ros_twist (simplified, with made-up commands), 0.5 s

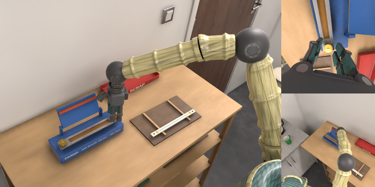R 756 -53 108, 1 0 -100, 74 -68 0, 42. Base. Camera 249 663 1054, 35 -64 -68, -83 -55 9

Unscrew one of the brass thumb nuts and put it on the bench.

twist: {linear: {x: 0.000, y: -0.001, z: -0.013}, angular: {x: 0.00, y: 0.00, z: 0.00}}
gripper: {position: 0.042}
cmd_vel: {linear: {x: 0.000, y: 0.000}, angular: {z: 0.000}}
